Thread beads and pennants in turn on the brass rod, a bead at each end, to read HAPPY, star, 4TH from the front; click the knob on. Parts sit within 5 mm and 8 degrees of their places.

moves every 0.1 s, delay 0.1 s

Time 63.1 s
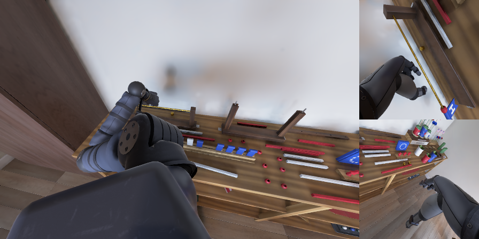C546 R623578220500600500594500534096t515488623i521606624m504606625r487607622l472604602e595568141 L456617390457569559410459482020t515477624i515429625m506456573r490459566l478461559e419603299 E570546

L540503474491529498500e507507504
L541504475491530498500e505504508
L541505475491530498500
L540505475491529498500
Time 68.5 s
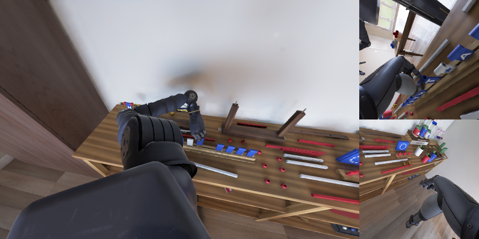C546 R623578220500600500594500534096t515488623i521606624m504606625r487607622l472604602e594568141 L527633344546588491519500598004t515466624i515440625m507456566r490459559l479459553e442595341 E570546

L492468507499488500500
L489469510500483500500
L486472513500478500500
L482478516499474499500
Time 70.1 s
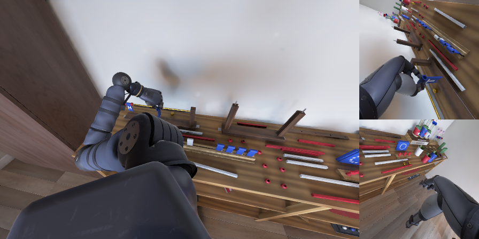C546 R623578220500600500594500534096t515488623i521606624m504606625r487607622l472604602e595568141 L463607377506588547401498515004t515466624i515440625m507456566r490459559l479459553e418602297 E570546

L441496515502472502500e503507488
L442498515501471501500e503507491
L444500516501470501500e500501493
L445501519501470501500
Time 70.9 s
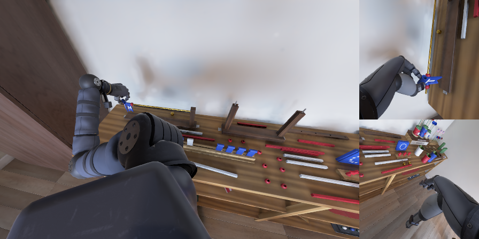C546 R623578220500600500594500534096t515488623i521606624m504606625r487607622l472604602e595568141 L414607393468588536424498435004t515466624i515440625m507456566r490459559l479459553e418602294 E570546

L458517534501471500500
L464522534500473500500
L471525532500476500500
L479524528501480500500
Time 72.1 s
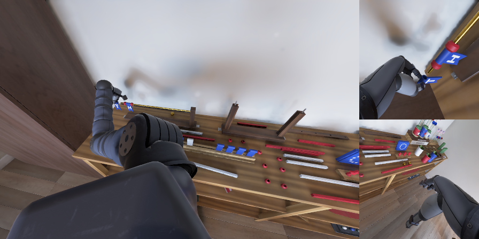C546 R623578220500600500594500534096t515488623i521606624m504606625r487607622l472604602e595568141 L389627416454589509481500402004t515466624i515440625m507456566r490459559l479459553e424602314 E570546

L506500499500500501500
L511500498e505508497
L512499498
L511499497
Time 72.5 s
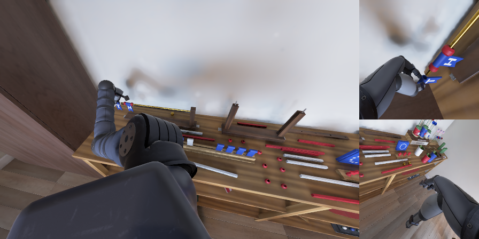C546 R623578220500600500594500534096t515488623i521606624m504606625r487607622l472604602e595568141 L393626415454588509481500402004t515466624i515440625m507456566r490459559l479459553e426604313 E570546

L511500498
L511500498
L514500497
L520500496
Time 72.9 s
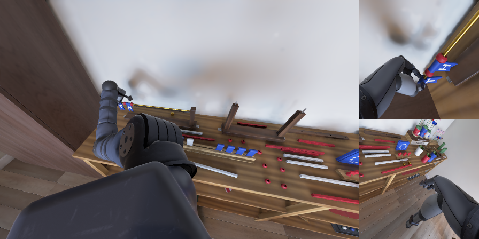C546 R623578220500600500594500534096t515488623i521606624m504606625r487607622l472604602e595568141 L398626414454588509481500402004t515466624i515440625m507456566r490459559l479459553e427606312 E570546

L524500496
L525500496
L520500496
L514501497
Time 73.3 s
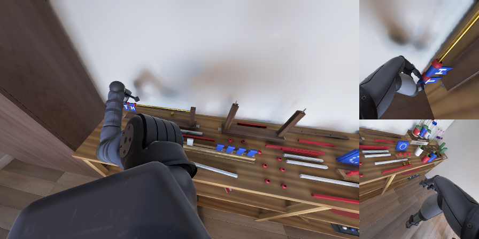C546 R623578220500600500594500534096t515488623i521606624m504606625r487607622l472604602e594568141 L408626412453588509481500402004t515466624i515440625m507456566r490459559l479459553e429609310 E570546

L507501499
L502500500500500500500
hold
hold
Lt501497499i501504499
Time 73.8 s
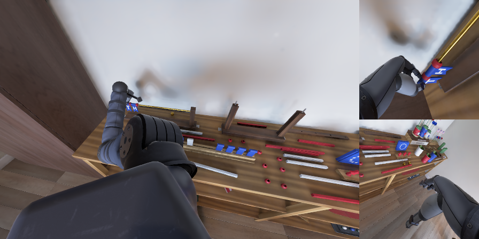C546 R623578220500600500594500534096t515488623i521606624m504606625r487607622l472604602e595568141 L410626412453588509481500402004t515467624i516439626m507456566r490459559l479459553e430610310 E570546

L500499500t500499500i500499500
Lt500502500i500498500
L500497499t500503500i499497500
L503492496t500504500i499497500
L508486492499501499500t500508500i499493500m500500502r500500502l500500501
L514483485497503498500t500509500i500491500m500501505r500502503
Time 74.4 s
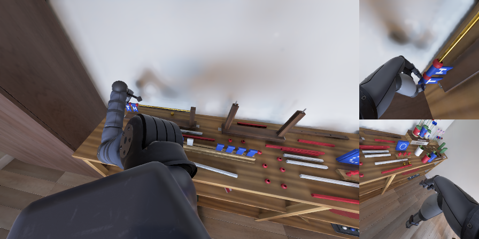C546 R623578220500600500594500534096t515488623i521606624m504606625r487607622l472604602e595568140 L411624410454588509481500402009t515470624i515436626m507456566r490459559l479459553e429609309 E570546

L520483479496504498500r500502503l500501502
L527485473495506498500t500504500m500499504r500502503
L533488467494507496500m500500504r500500502l500500502
L539493462492508495500r500500502l500500502
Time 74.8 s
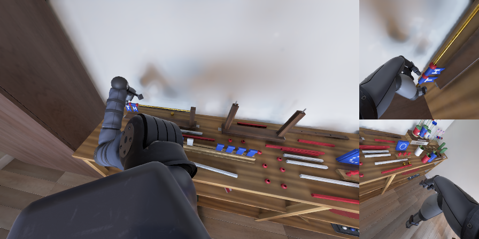C546 R623578220500600500594500534096t515488623i521606624m504606625r487607622l472604602e595568141 L420618402456590507475495403021t515478624i515428626m507456570r491461562l478460555e428609306 E570546

L544499459491509495500r500500502
L546505459490509495500l500500502
L548510459489509494500r500499502l501501503
L549512461488510494500e499502489
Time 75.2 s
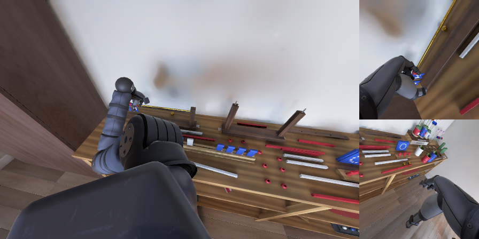C546 R623578220500600500594500534096t515488623i521606624m504606625r487607622l472604602e595568141 L441617382464593500460485410022t515478624i515427626m507457573r491461565l478460558e429613299 E570546

L550512463488510493500e489491490
L551512464487510492500m500500501e488490495
L552512466487510492500e489489502
L554512468487510492500e496494509
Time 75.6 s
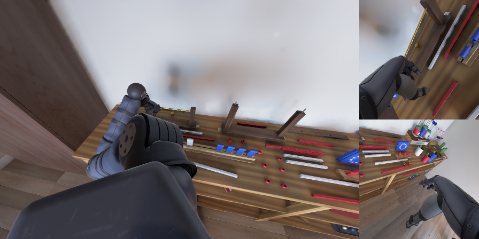C546 R623578220500600500594500534096t515488623i521606624m504606625r487607622l472604602e595568141 L463623365472595488445474421022t515478624i515427626m507457574r491460566l479461560e424609296 E570546

L555512470486510491500e498493515
L556511471486510490500e503498518
L557510472487510490500e506499522
L558509472487510489500e508500524
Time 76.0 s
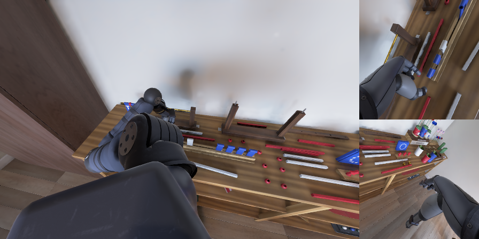C546 R623578220500600500594500534096t515488623i521606624m504606625r487607622l472604602e595568141 L488628351481594473430467437022t515478624i515427626m507457574r491460566l479461560e425608304 E570546

L557508471488509489500e515507521
L557508471489508489500
L558507471490508488500
L557507471492507488500
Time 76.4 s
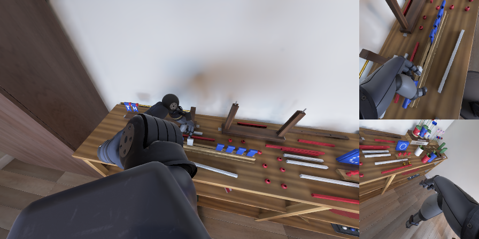C546 R623578220500600500594500534096t515488623i521606624m504606625r487607622l472604602e595568141 L513631337490590459417469453022t515478624i515427626m507457574r491460566l479461560e434612313 E570546

L557506471494507488500
L557506470495507489500
L557506470496506490500
L558507472497506490500e541520501
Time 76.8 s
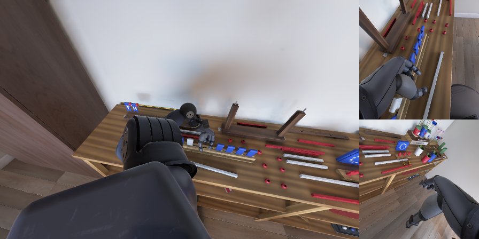C546 R623578220500600500594500534096t515488623i521606624m504606625r487607622l472604602e595568141 L535633325498588452409478464022t515478624i515427626m507457574r491460566l479461560e444618316 E570546

L560507473498506490500e545520499
L561507474499506492500e548517500
L560508475499506493500e550515498
L561509478499506493500e552512496
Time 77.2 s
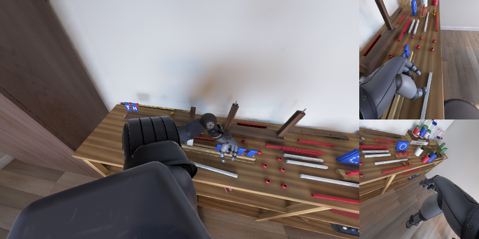C546 R623578220500600500594500534096t515488623i521606624m504606625r487607622l472604602e595568141 L564637311504586448404490475022t515478624i515427626m507457574r491460566l479461560e469628317 E570546

L561511479499506494500e552508495
L558513481499506495500e550504493
L554515483500506496500
L546516486500505497500
